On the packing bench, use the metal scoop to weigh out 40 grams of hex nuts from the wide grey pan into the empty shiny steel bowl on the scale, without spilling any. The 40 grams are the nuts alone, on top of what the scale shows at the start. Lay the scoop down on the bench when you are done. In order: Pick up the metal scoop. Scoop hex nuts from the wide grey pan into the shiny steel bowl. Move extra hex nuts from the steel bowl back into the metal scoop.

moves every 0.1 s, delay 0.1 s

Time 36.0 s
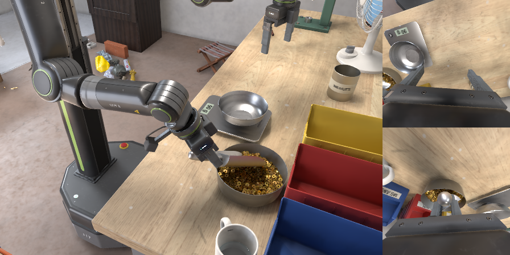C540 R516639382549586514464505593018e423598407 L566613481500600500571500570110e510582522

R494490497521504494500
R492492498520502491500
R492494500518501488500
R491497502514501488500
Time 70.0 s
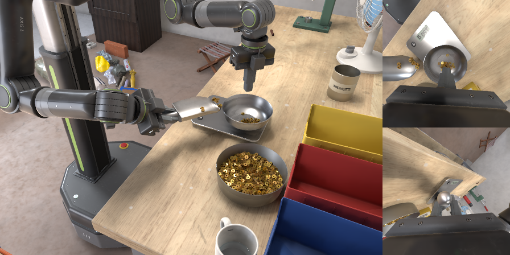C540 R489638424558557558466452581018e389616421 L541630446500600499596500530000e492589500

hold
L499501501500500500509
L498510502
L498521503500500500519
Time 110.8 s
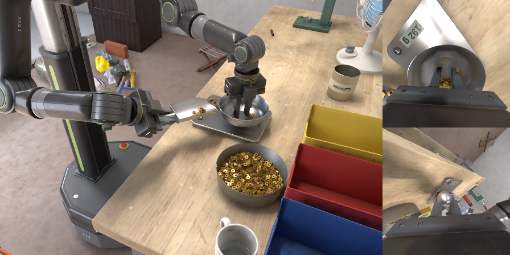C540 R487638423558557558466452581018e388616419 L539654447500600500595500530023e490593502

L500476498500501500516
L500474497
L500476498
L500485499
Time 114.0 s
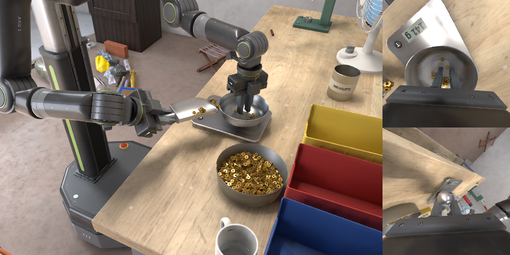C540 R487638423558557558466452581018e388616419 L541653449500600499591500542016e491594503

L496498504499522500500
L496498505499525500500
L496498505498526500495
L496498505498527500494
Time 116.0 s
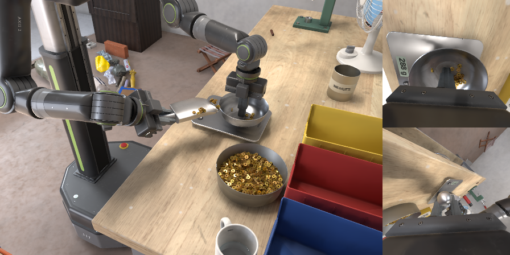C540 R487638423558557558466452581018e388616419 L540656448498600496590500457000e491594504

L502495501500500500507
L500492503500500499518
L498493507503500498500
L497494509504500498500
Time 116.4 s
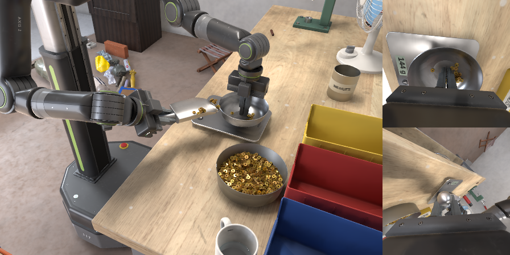C540 R487638423558557558466452581018e388616419 L541654448499600497590500457004e492593503

L497496507
L498499504501500499500
hold
hold
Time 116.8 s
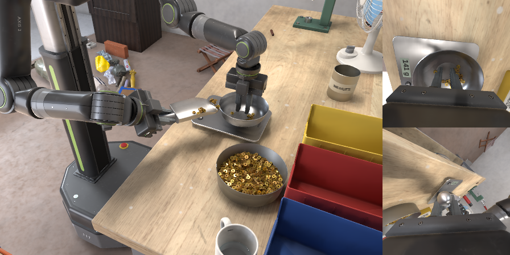C540 R487638423558557558466452581018e388616419 L540653450501600500590500457018e490595503

hold
L499499500500508500500
L499499500500516500500
L499499499500522500500
L499500499500526501500
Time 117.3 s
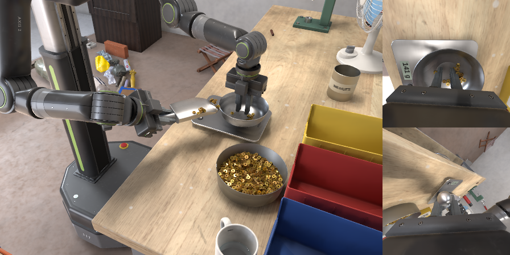C540 R487638423558557558466452581018e388616419 L540653449501600500584500446018e490594503

L498500499500527501500
L499499499499527500500
L499499499499527500500
L499499499500527500500
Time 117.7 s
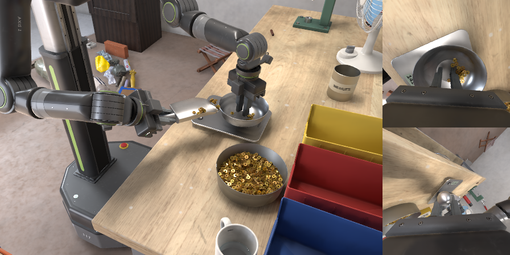C540 R487638423558557558466452581018e388616419 L540653448500600500556500417018e491593502

L499500499500528500500
L498501499500528500503
L499502500500520500500
L499503501499510500500
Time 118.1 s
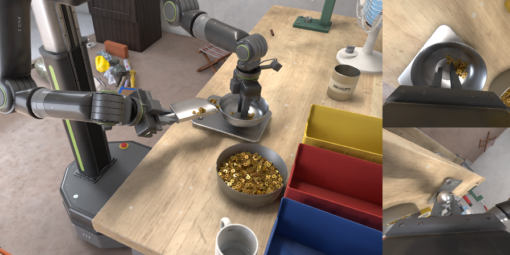C540 R487638423558557558466452581018e388616419 L540654447499600500517501401018e491592502

L501504502499504500500
L502503502
L505501502
L507500502500499500497
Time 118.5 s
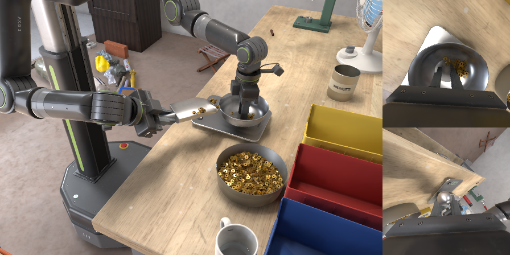C540 R487638423558557558466452581018e388616419 L541656447499600500507500400021e492591502

L507499502
L507498503
L506498502
L504499502
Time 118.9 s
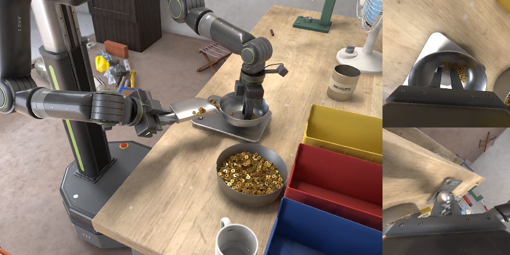C540 R487638423558557558466452581018e388616419 L544656447499600500508500400021e496588501

L502499502
L500499502500500500490
hold
hold
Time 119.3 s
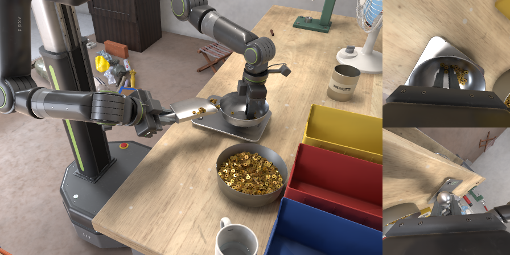C540 R487638423558557558466452581018e388616419 L546656447499600500508500400008e498587501

hold
hold
hold
hold
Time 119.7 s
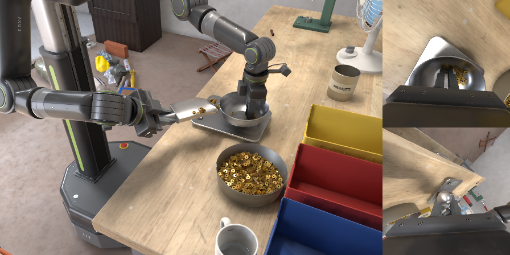C540 R487638423558557558466452581018e388616419 L546656447499600500508500400008e498587501

L497496502
L496493502
L496487501
L496479501
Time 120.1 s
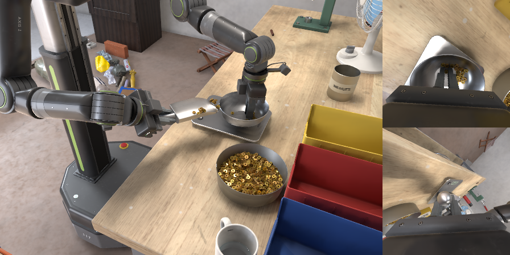C540 R487638423558557558466452581018e388616419 L545655447499600500508500400008e497588501

L494472501
L493467501
L494465501
L495467501
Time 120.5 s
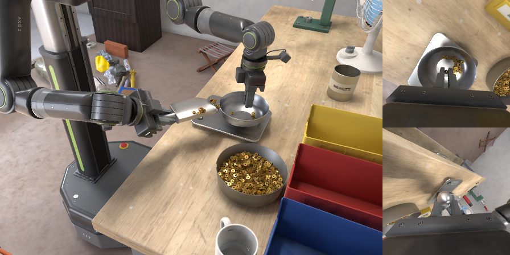C540 R487638423558557558466452581018e388616419 L543643447499600500508500400008e493590501

L495473501
L496480501
L498489502
hold
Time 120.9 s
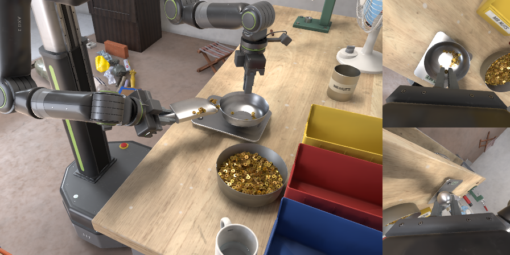C540 R487638423558557558466452581018e388616419 L541631447499600500508500400008e492590500

hold
L499499501
hold
hold
R508498505
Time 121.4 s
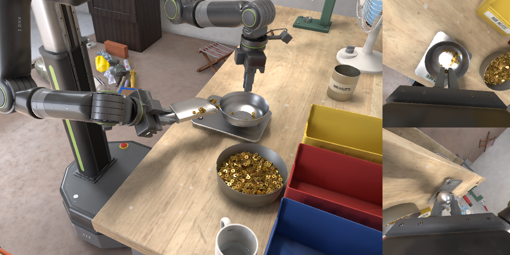C540 R487638423558557558466452581018e388616419 L541630447499600500508500400008e492589500

R518498509
R527497513
R532497515
R535498516
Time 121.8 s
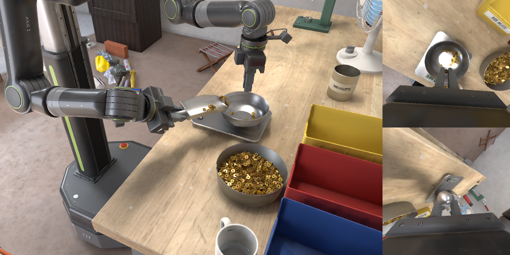C540 R496638427558557558466452581018e395618423 L541630447499600500508500400008e492589500

R535498517
R533497516
R530497515
R526494513500500498500
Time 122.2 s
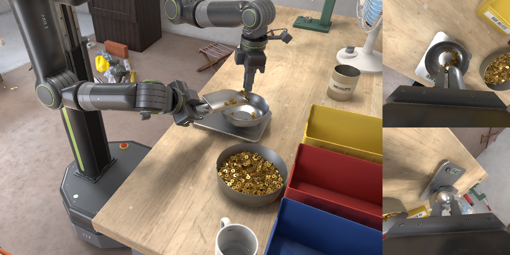C540 R511637433558557558466452581018e411619430 L541630447499600500508500400008e492589500

R521491511501500497500
R515491508502500497500
R510493506501500497500 L499499502500500499514
R505495504
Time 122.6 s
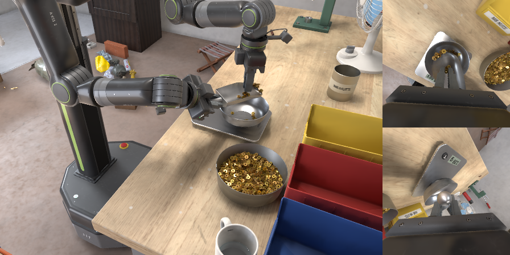C540 R520635437560554559465452580018e420618433 L541630447499600500508500400008e492589500

hold
hold
hold
hold
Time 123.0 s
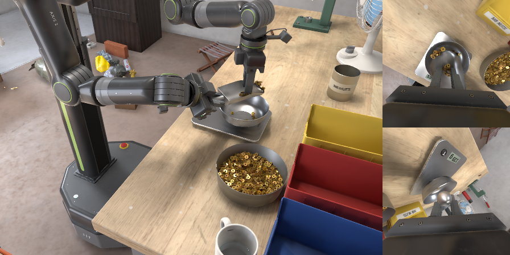C540 R521634438560553559464452580018e421618433 L541630447500600500508500400022e492590500

hold
hold
hold
hold
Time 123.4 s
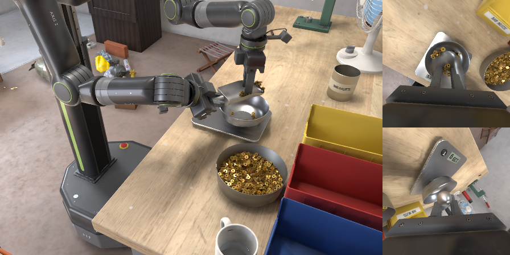C540 R521634438560553559464452580018e421618433 L541630447500600500508500400022e492590500

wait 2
R498499501
R493502498500500501500
R486506495499500502500
R477507492499500503500 L499499501
R470506489499500503500 L499499501500499500500
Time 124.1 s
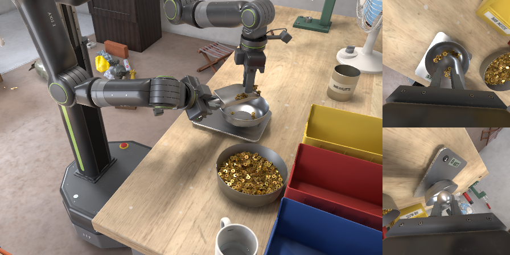C540 R517636436559555559465452581018e419619432 L541630447500600500508500400022e492590500

R464503485 L499499501500492500500
R460501484 L499499501499483500503
R459500484 L499499501499476500500
R461500484 L499499502500472500505
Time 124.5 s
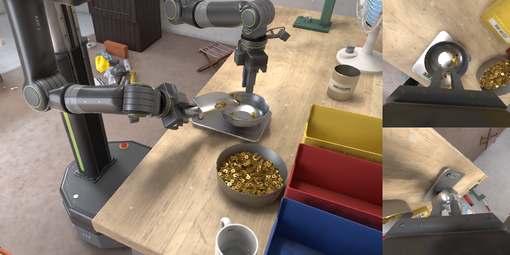C540 R500638429558557558466452581018e404619427 L541630446500600500526500403022e492590500

R468500487 L499499502500470500500
R476500491 L499499502500469500500
R487500496 L499499502500469500500
L499499502500470500504
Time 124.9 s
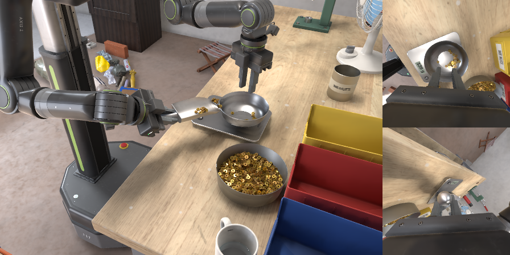C540 R488638423558557558466452581018e390616420 L541630447500600500566500425027e492590500

L498500501500470500500
L498500501500469500500
L498499501500469500500
L498498502500469500504
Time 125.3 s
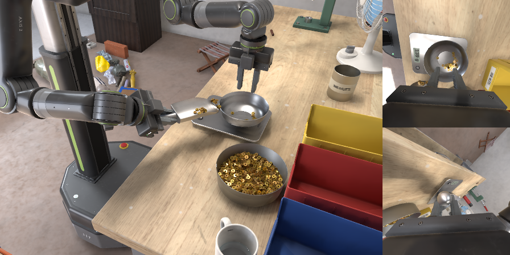C540 R488638423558557558466452581018e389616419 L541630447500600500593500464031e491590500

L498499502500470500500
L499500501500471500500
L499499501500475500500
L499499501500482500500
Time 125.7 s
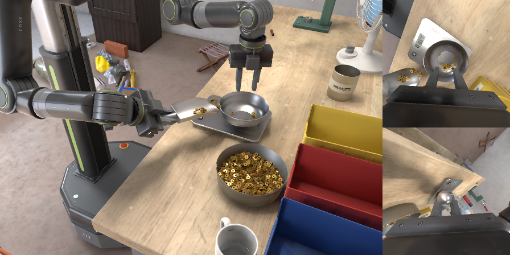C540 R488638423558557558466452581018e389616419 L540630446500600500600500508035e491590499

L499499502500490500500
hold
hold
hold
L499512501500500500495
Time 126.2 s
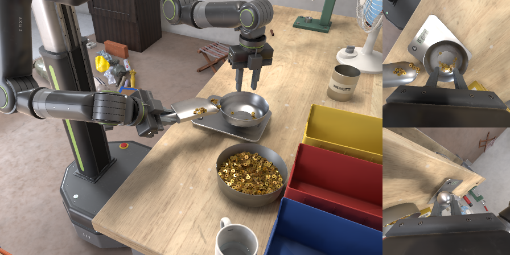C540 R488638423558557558466452581018e389616419 L540630447500600500598500521035e491590499

L499525500500500499485
L499534500
L498537500
L499535501499500500500
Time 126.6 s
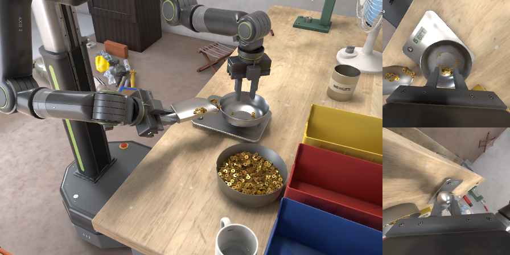C540 R488638423558557558466452581018e389616419 L540640446501600501598499521028e490591500

L499530501
L499522502
L499513501
L500506498
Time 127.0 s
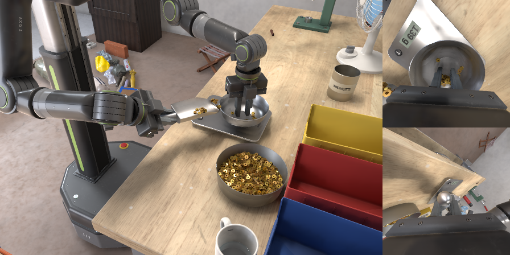C540 R488638423558557558466452581018e389616419 L540654446500600500598500521020e491591501

L501501495499500500500
L502499493498500500500
L501499493497500499500
L501499494494500498500
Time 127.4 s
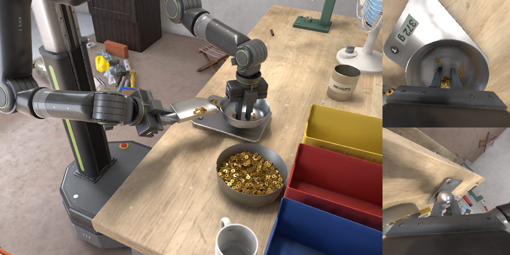C540 R487638423558557558466452581018e389616419 L540656443500600499598500521020e494588499

L500499495492500498500
L499499499494500499500
L499500501498500500488
hold
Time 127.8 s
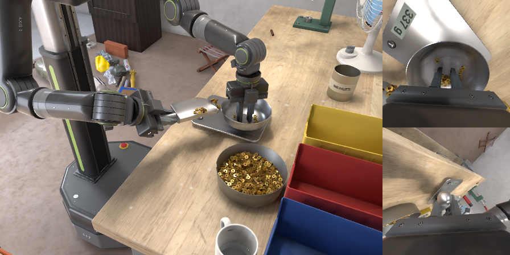C540 R488638423558557558466452581018e389616419 L541656441503599490598500521019e491591501

L499500502501500500500
hold
hold
hold
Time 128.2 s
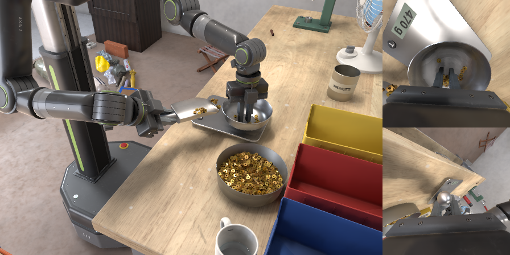C540 R488638423558557558466452581018e389616419 L541656441502600491598499521006e492591501

hold
L499497503501500500500
L499493504
L498486504502501501500
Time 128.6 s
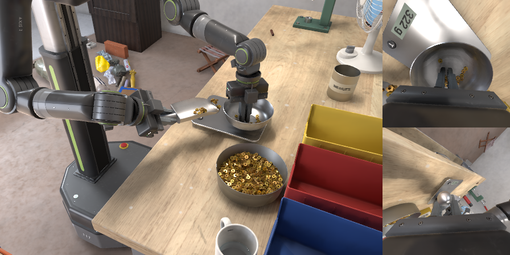C540 R488638423558557558466452581018e389616419 L541656441502600492598499521005e492591501

L498480506
L498472507502500500500
L497467509503500500500
L497465508503500501500
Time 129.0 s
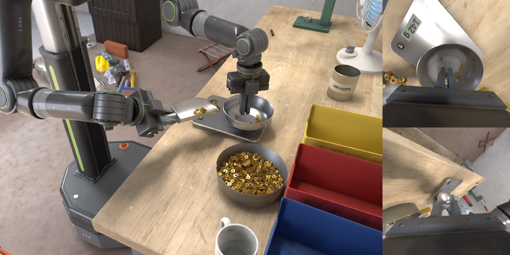C540 R488638423558557558466452581018e389616419 L541647443502600495598500521005e490592501

L498467508503500501500
L499472507503500501500
L498479506
L499488504501500500500
